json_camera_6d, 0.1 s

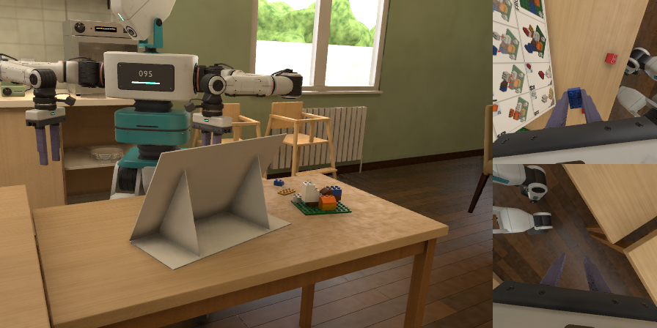R -641 -15 1377, -4 97 26, -25 24 -94, 46. L -113 10 1335, -5 97 25, -76 -20 62, 30. Base. Camera 482, 4 -97 -26
{"right": {"position": [-0.641, -0.015, 1.377], "rotation": [0.968, 0.101, -0.229, -0.247, 0.240, -0.939], "gripper": 0.046}, "left": {"position": [-0.113, 0.010, 1.335], "rotation": [-0.644, 0.159, -0.748, -0.763, -0.196, 0.615], "gripper": 0.030}, "base": [0.000, 0.000, 0.000]}

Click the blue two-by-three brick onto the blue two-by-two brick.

{"right": {"position": [-0.641, -0.015, 1.377], "rotation": [0.968, 0.102, -0.228, -0.247, 0.239, -0.939], "gripper": 0.046}, "left": {"position": [-0.054, 0.004, 1.345], "rotation": [-0.715, 0.148, -0.684, -0.698, -0.210, 0.685], "gripper": 0.021}, "base": [0.000, 0.000, 0.000]}
